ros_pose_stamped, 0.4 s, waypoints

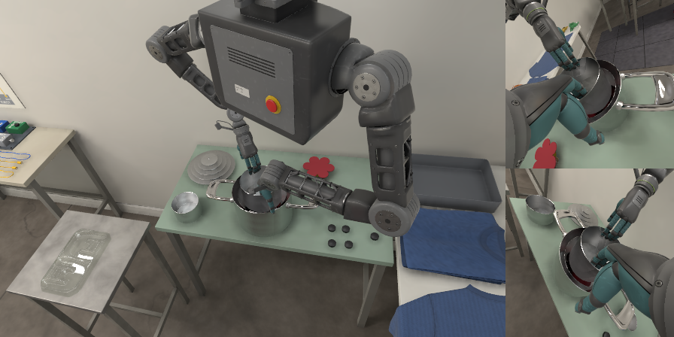R -45 46 220, -7 -14 -99, 46 87 -16, 79, tips 15 0 124, 21 94 126, 4 93 126, -12 94 121. L 55 253 210, 2 8 -100, 37 92 9, 78, tips 15 0 125, 21 -93 126, 4 -93 125, -12 -94 121. Base. Camera -562 -513 1171, 45 54 -71, 68 -72 -11
right_pose: {position: {x: -0.0452, y: 0.0460, z: 0.2200}, orientation: {x: -0.241, y: -0.967, z: 0.079, w: 0.017}}
right_gripper: {position: 0.0789}
right_thumb: {thumb_x: 0.0150, thumb_y: -0.0003, thumb_z: 0.1243}
right_index: {index_x: 0.0209, index_y: 0.0938, index_z: 0.1256}
right_middle: {middle_x: 0.0039, middle_y: 0.0934, middle_z: 0.1257}
right_ring: {ring_x: -0.0124, ring_y: 0.0940, ring_z: 0.1214}
left_pose: {position: {x: 0.0551, y: 0.2528, z: 0.2105}, orientation: {x: 0.190, y: 0.981, z: 0.043, w: 0.003}}
left_gripper: {position: 0.0783}
left_thumb: {thumb_x: 0.0150, thumb_y: 0.0000, thumb_z: 0.1245}
left_index: {index_x: 0.0208, index_y: -0.0932, index_z: 0.1256}
left_middle: {middle_x: 0.0036, middle_y: -0.0934, middle_z: 0.1254}
left_ring: {ring_x: -0.0123, ring_y: -0.0945, ring_z: 0.1213}
base: {forward: 0.0000, left: 0.0000, turn_left: 0.000}

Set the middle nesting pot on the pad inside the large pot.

right_pose: {position: {x: -0.0486, y: 0.0414, z: 0.1397}, orientation: {x: -0.241, y: -0.967, z: 0.082, w: 0.020}}
right_gripper: {position: 0.0643}
right_thumb: {thumb_x: 0.0150, thumb_y: -0.0002, thumb_z: 0.1243}
right_index: {index_x: 0.0217, index_y: 0.0825, index_z: 0.1264}
right_middle: {middle_x: 0.0039, middle_y: 0.0909, middle_z: 0.1259}
right_ring: {ring_x: -0.0127, ring_y: 0.0847, ring_z: 0.1215}
left_pose: {position: {x: 0.0584, y: 0.2560, z: 0.1299}, orientation: {x: 0.188, y: 0.981, z: 0.047, w: 0.005}}
left_gripper: {position: 0.0624}
left_thumb: {thumb_x: 0.0151, thumb_y: 0.0000, thumb_z: 0.1246}
left_index: {index_x: 0.0209, index_y: -0.0849, index_z: 0.1264}
left_middle: {middle_x: 0.0046, middle_y: -0.0924, middle_z: 0.1254}
left_ring: {ring_x: -0.0133, ring_y: -0.0844, ring_z: 0.1224}
base: {forward: -0.0001, left: 0.0003, turn_left: 0.000}
